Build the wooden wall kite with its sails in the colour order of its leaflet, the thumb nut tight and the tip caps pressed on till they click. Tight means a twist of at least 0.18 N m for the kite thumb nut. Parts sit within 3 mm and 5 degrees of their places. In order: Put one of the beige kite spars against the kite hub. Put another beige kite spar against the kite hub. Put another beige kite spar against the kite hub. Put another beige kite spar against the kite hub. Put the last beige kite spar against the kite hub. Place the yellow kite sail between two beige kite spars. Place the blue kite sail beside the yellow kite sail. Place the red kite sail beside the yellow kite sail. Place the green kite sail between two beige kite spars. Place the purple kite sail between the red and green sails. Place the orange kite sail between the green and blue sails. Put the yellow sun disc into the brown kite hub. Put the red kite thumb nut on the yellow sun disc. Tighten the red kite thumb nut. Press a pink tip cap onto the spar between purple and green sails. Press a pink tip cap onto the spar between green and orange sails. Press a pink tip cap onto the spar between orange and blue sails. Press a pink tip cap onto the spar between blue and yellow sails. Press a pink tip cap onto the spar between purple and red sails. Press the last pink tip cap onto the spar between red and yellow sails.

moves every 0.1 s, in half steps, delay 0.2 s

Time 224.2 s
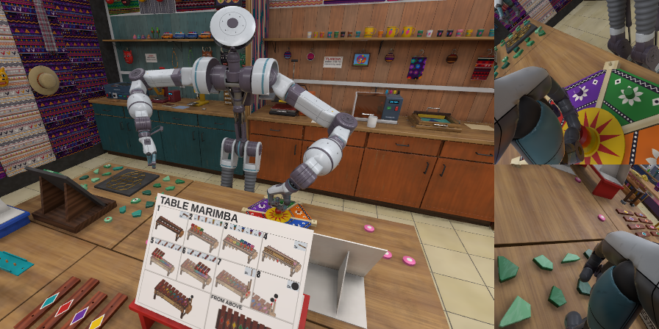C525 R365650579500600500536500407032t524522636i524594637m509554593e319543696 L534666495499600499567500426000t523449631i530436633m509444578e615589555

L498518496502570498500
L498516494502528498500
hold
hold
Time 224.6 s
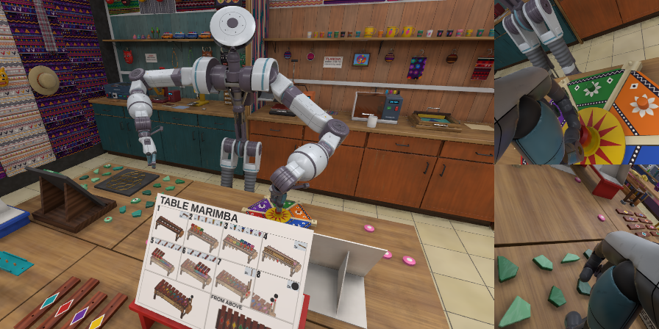C525 R365650578500600500536500407032t524522636i524594637m509554593e319544696 L534666496499600500512500401000t523449631i530436633m509444578e607591547

hold
L500514498
L500510500
L500504500
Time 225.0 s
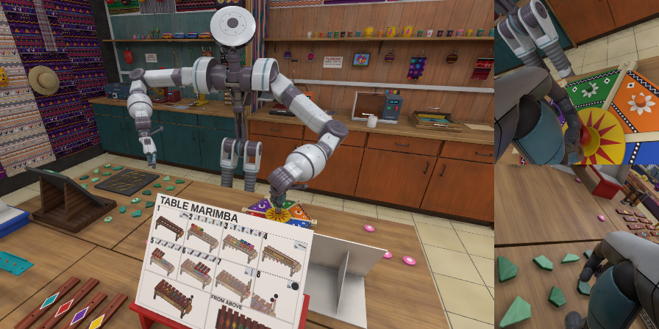C525 R365650579500600500536500407032t524522636i524594637m509554593e319543696 L534666496500600500512500401000t523449631i530436633m509444578e606591547

L500498498500496500500
L500492498500476500500
L500488498500448502500
L502492498498418502500t503487493i501511493
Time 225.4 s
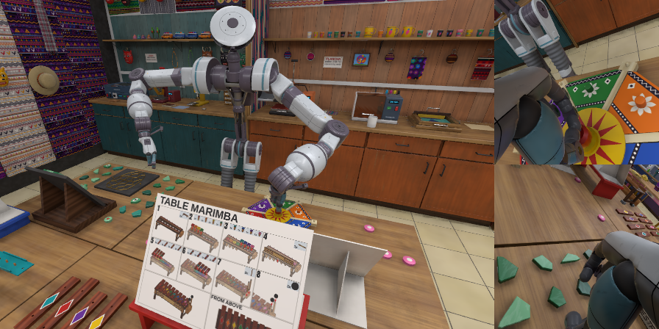C525 R365650578500600500536500407032t524522636i524594637m509554593e319543696 L534664495501600500523500403000t523450632i529437634m509444578e607590547

L502498498498398502500m500500501
L504500500500388502500t504487493e578458566
L504500500498384502500i502512493
L504500500496386502500
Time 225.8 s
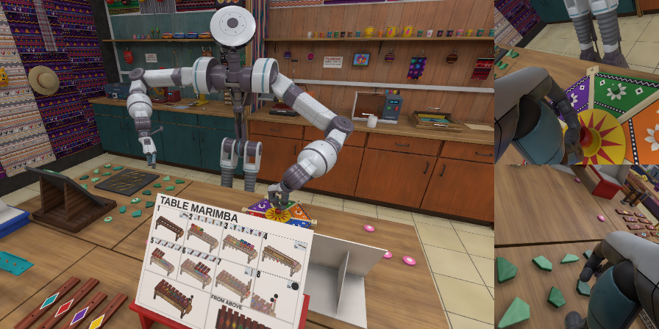C525 R365650578500600500536500407032t524522636i524594637m509554593e319543696 L535664495502600500576499435000t522450632i529437634m509444579e619586557

L504500502496392504500t503491495i501508495m500499497
L502498500496408506500t503495497i501504498
L502498500496428504500t503499499i501500500m500499497
L502502502498440504500t502501500i500498501m500500499
